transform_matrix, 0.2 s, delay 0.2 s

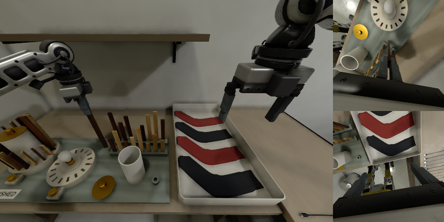R 353 -197 375, 0 0 -100, 0 -100 0, 110. L 483 324 290, 1 0 -100, 93 37 1, 7. Base. Camera 128 2 547, 82 2 -58, 2 -100 0
right matrix: 1.000 0.000 0.000 0.353 0.000 -1.000 0.001 -0.197 0.000 -0.001 -1.000 0.375; gripper: 0.110
left matrix: -0.375 0.927 0.006 0.483 0.927 0.375 -0.001 0.324 -0.004 0.005 -1.000 0.290; gripper: 0.007
base: 0.000 0.000 0.000

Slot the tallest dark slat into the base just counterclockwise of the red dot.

right matrix: 1.000 0.000 0.000 0.353 0.000 -1.000 0.000 -0.197 0.000 0.000 -1.000 0.375
left matrix: -0.394 0.919 0.003 0.436 0.919 0.394 -0.002 0.374 -0.003 0.002 -1.000 0.283; gripper: 0.000
